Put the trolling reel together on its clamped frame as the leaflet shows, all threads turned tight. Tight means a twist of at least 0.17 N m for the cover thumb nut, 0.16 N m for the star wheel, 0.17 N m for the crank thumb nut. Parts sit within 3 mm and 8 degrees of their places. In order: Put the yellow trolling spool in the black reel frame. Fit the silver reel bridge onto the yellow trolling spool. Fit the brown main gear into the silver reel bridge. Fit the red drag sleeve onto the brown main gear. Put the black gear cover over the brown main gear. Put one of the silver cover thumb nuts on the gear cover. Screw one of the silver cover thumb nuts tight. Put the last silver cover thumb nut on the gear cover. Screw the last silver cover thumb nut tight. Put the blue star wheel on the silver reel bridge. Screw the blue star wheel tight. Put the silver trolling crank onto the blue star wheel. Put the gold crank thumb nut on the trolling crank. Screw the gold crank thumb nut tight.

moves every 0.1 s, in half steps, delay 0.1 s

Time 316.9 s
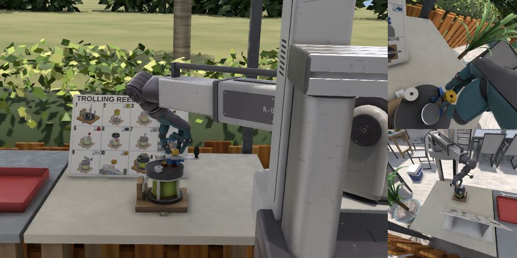C516 R491609566499600500585501552022t514528621i524564623m506566622r492528566l483531557e487557531

R500498500500390500500t501498500m500504500r499502508l499500509
R502500499502390499500i500502499r499502507l500500506
R502500499501388502500
R503498500501390502500i500499500r500501503l500501502
R504498502501392502500r500501503l500501503
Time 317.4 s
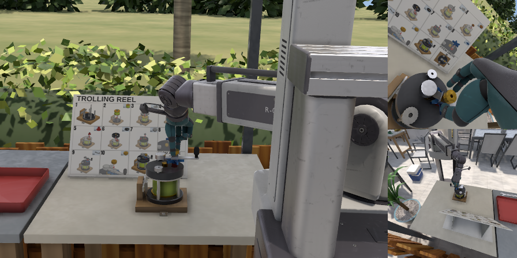C516 R490609566502600499510501600032t515524621i524572623m506571623r491530574l483531565e511557520

R504498502500394503500r500501503l500501506
R504498502500394503500l500501505
R503500503500392503500l500501502
R504500505498390501500l500501501
R504498505498392501500t500499501i500499500
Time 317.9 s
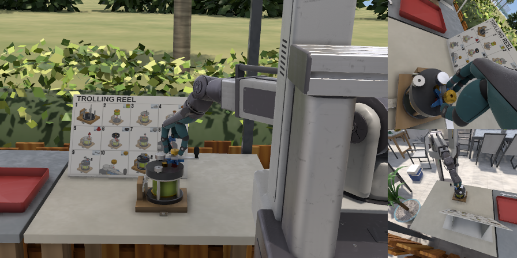C516 R490609565502600500415502552032t515524621i524571623m506571623r491531579l482532570e528557533

R501498504498390501500t500503501i500495500m500497501l500500501
R500500503497390500500t500504500i500494500m500496500
R503500503496390501500t500506500i500494500m500495500
R503500503496390501500t500505500i500495500m500495500
R501500504497448500500t500500499m500495500
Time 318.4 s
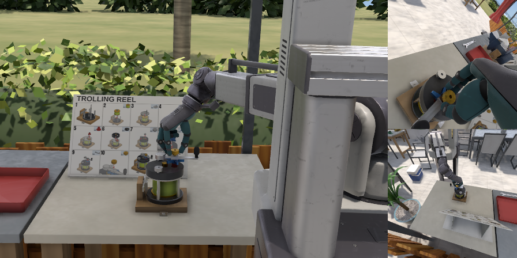C516 R490609565501600502411502454024t515527622i524565623m506567623r491531579l482532570e524557558

R500500503497536500500t501508497i499496499m500497499r500500498l500500499
R503498500498590501500t501517494i498492498m500495497r500499496l501499497
R503498500498606501500t502522492i498490497m500493496l502499496
R501498502500608500500t504525490i498487496m500491495r500499496l502499496
R500496500501608502500m500490496r500499496l502499496
